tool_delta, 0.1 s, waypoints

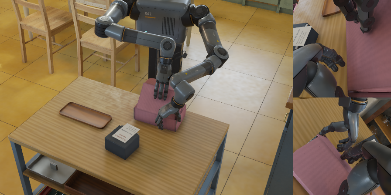R 107 1114 1547, -4 98 21, -19 20 -96, 96, tips 16 -17 119, 29 103 124, 6 107 124, -18 107 121. L 133 1209 1413, 25 96 14, 97 -26 2, 70, tips 17 -3 124, 27 -90 125, 6 -90 125, -16 -90 121. Base. Camera 1278, 1 60 80, 100 -2 0

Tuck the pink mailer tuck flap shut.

R500499501500500500500t502507503i500502500m500500500r501499500 L501501500501500500501t500500499i500500500m500500500r500499500 B500500500
